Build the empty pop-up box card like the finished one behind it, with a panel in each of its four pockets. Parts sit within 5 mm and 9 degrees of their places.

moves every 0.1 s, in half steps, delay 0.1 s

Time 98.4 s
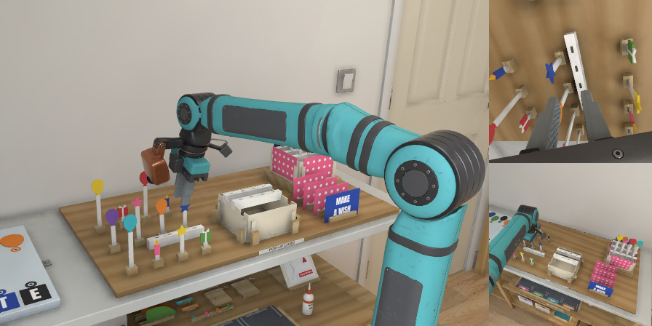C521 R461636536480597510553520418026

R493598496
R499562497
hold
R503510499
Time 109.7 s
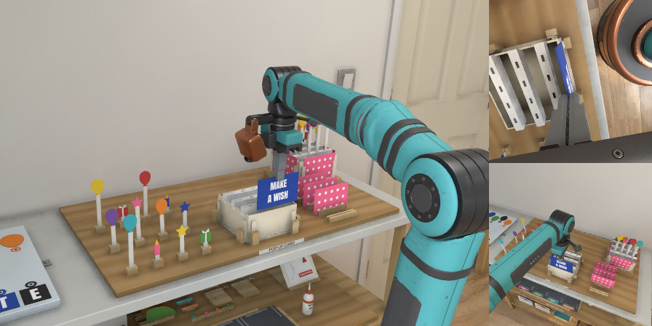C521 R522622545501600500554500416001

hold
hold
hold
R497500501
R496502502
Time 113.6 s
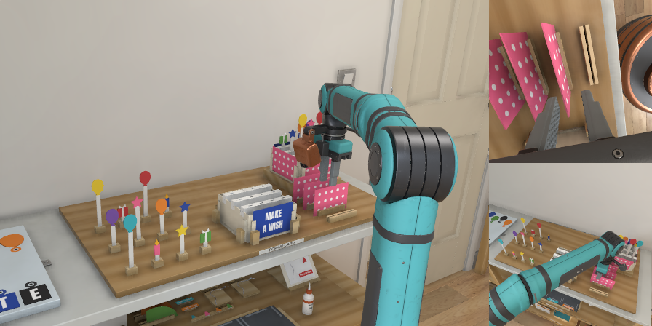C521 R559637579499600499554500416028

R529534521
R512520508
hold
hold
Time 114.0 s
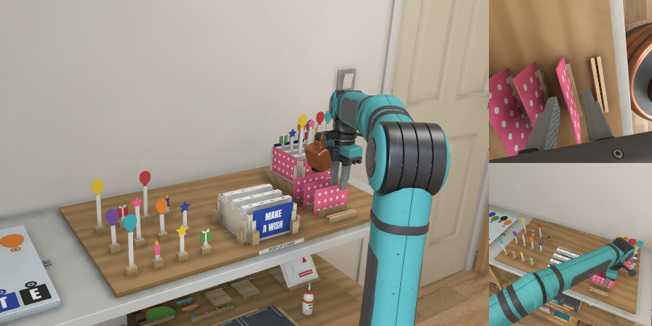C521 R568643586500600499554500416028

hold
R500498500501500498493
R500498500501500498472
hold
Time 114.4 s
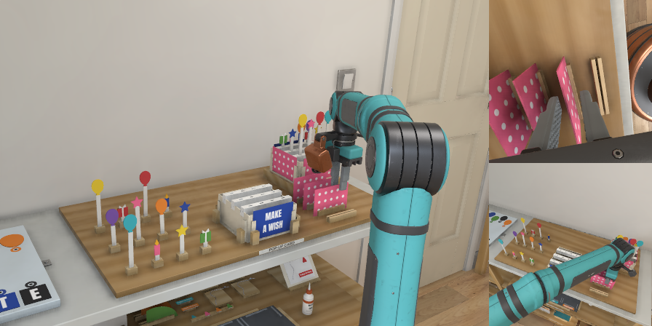C521 R568644586500600499554500416024

hold
R501498498
R501492498
R499464497502502501500
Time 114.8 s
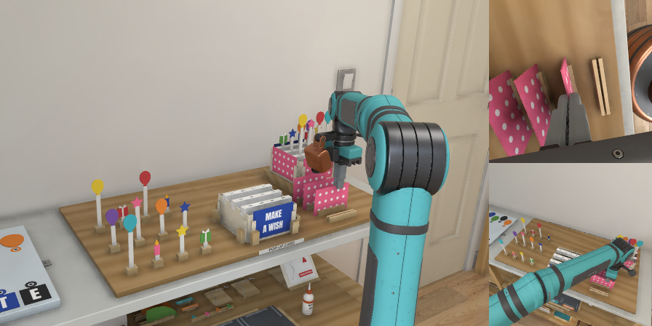C521 R568644587500600500554499416001

R494430494502504501500
R477394483502514501500
R456378472500528500500
R428392457500546500500
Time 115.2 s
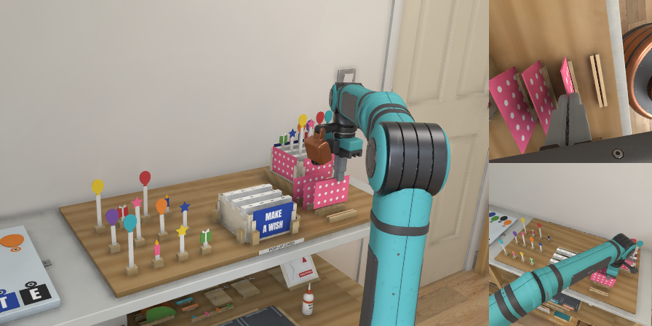C521 R567636586500600500552500414001

R406418443500558500500
R389446434500568500500
R384462429500572500500
R382472431500574500500
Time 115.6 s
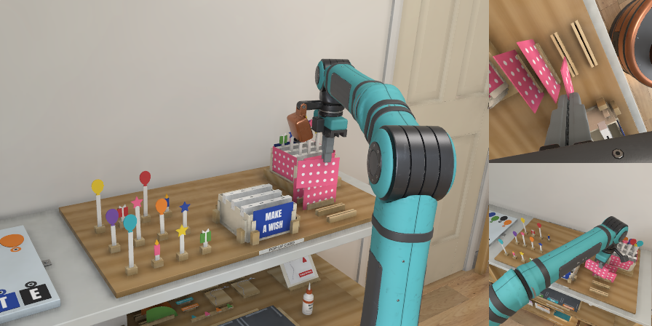C521 R554621579500600500526500403001

R382474428500574502500
R382474429500574502500
R381474429500574502500
R380474428500576502500
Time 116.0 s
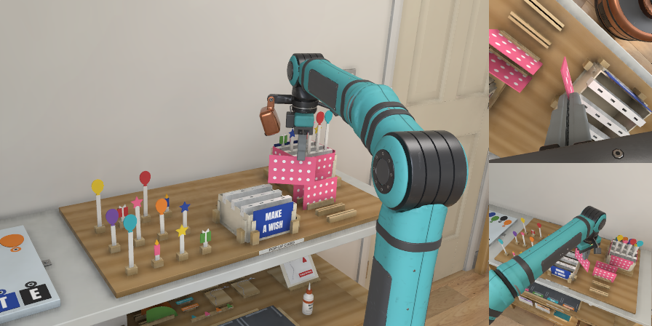C521 R535617568501600500486500401001

R379474429500576502500
R380474429501576502500
R381474429501574502500
R386480432501570502500
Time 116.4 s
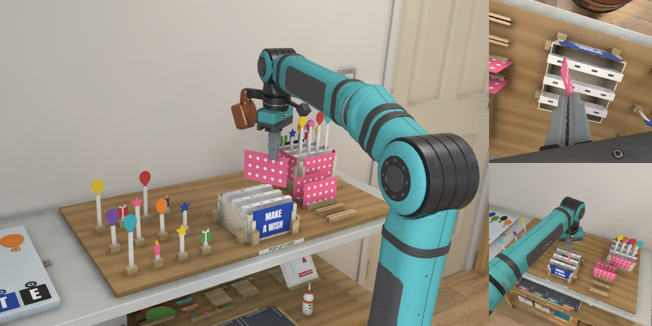C521 R516613558500600500447500415001

R395492437500564500500
R419528450499550501500
R444566467499534502500
R472592481499520502500
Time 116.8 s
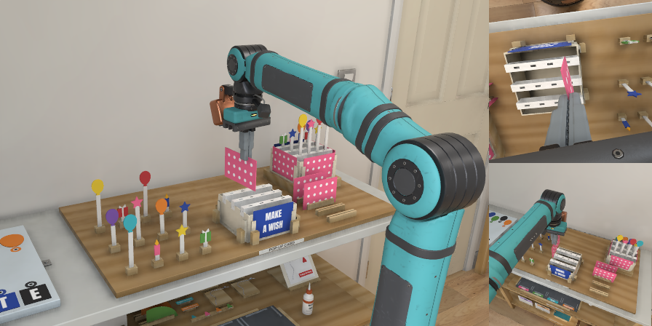C521 R501611549501600500422501437001

R487592491
R498564496
R501534498
hold
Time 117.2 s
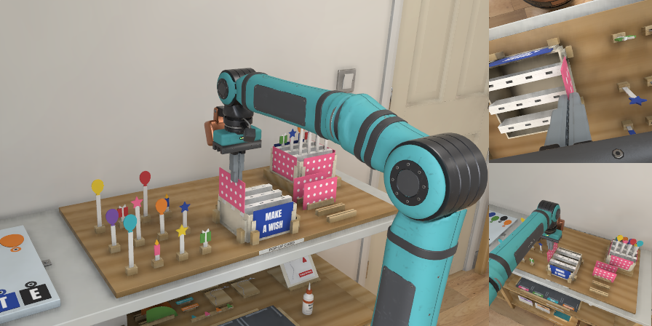C521 R495625546500600500415500447001

hold
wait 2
R503498499
R506502501
R506508501
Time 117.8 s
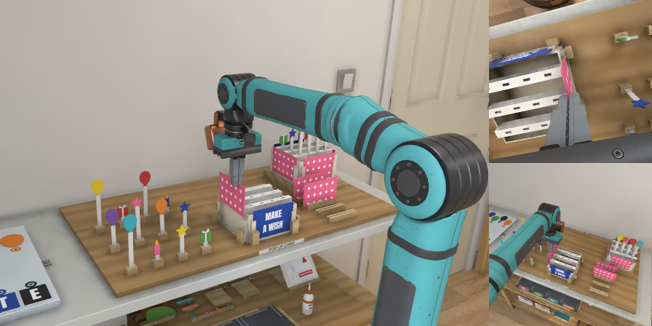C521 R496627546500600500415500447001

R504512500
R503516499
R501516498
R501512498
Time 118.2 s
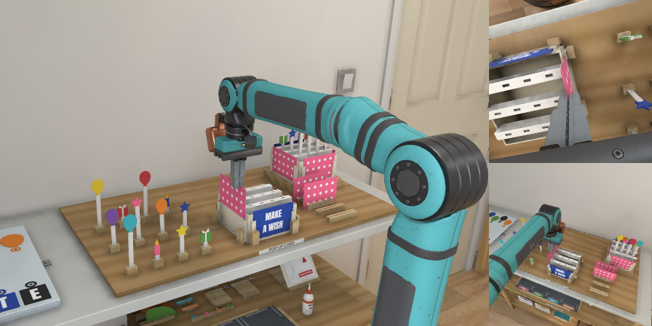C521 R496629546500600500415500447001

hold
hold
hold
hold
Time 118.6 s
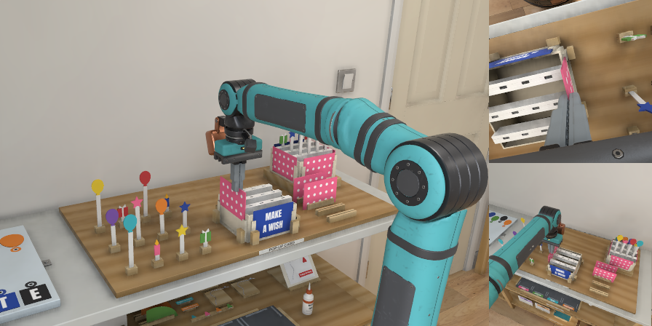C521 R496631546500600500415500447001

R501522498
R501546498
R501566498
R501566498
R499548497
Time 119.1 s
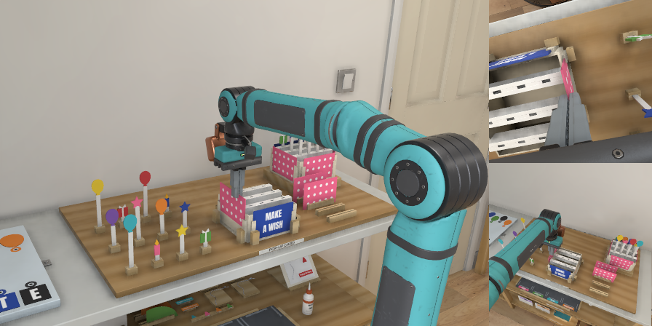C521 R496636546500600500415500447001

R500524496500500500513
R501506498
hold
R501498498
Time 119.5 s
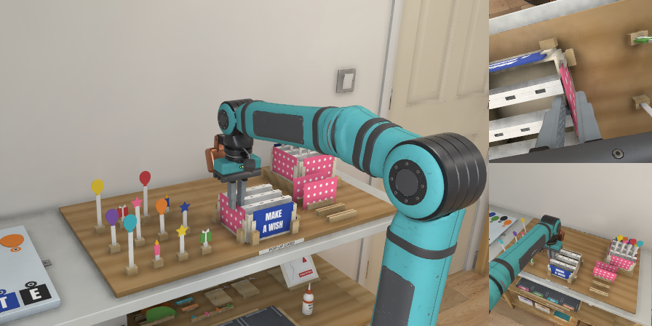C521 R496642546500600500415500447014

R501494498
R508478503500506500500
R519460512500514500503
R542458531500532500500
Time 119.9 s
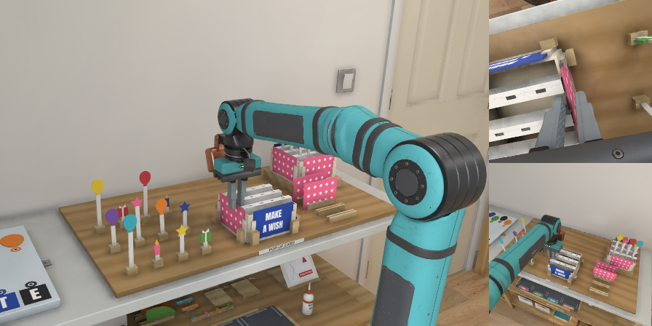C521 R496642546500600499415500447014

R563470547500550500500
R582486563500566500500
R593494571500574500503
R599498574503578499500
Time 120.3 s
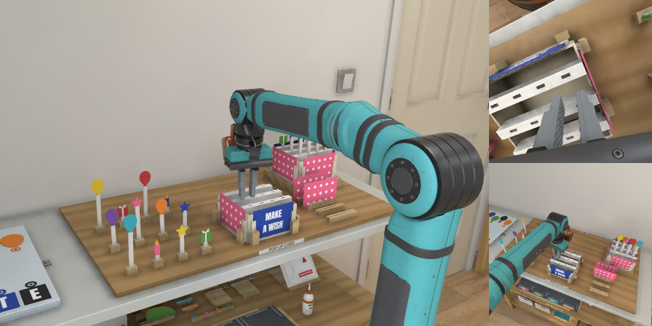C521 R503637551500600499407500463017

R602498575502580499500
R601498577502580498500
R601498577500580498504
R600500576500580498500
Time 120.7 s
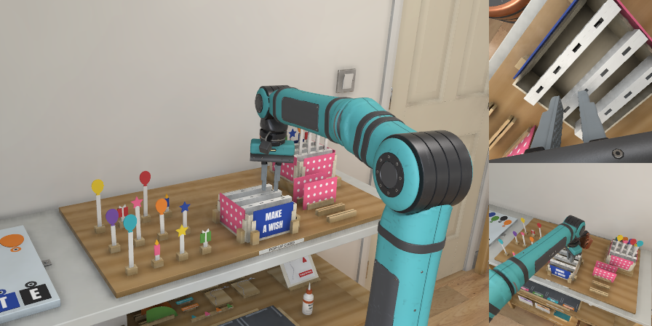C521 R520637565499600500401499510020

R602500576502580498500
R601498576502580499500
R600498575502580499504
R596502571502576499500
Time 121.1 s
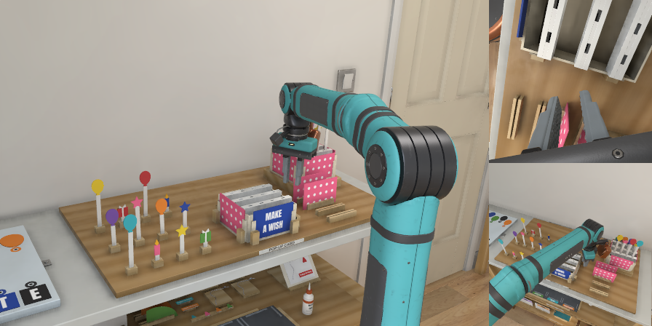C521 R533637576499600499412500547024

R587508564500568497500
R565526548500552497500
R542540531501534498500
R522538514
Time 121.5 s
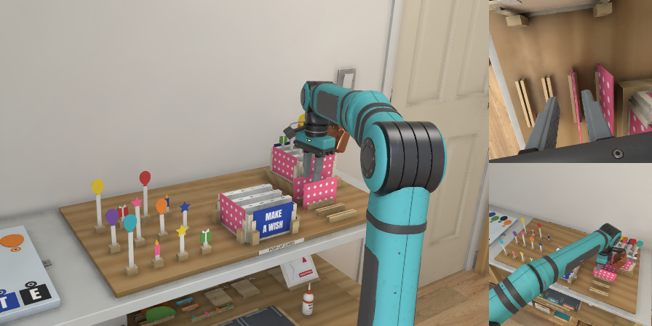C521 R550638588500600500440500580028

hold
hold
hold
hold
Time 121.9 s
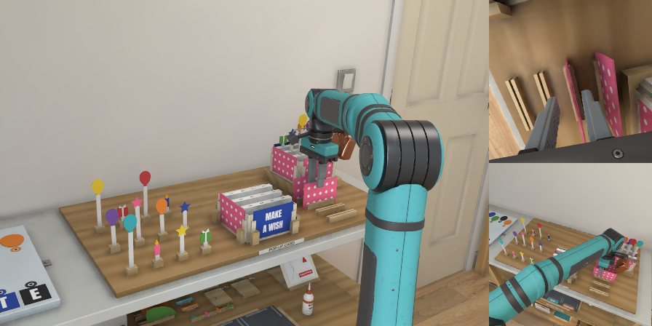C521 R552643590500600500446500584028

R500498500500500500493
R501498503500500500472
hold
hold
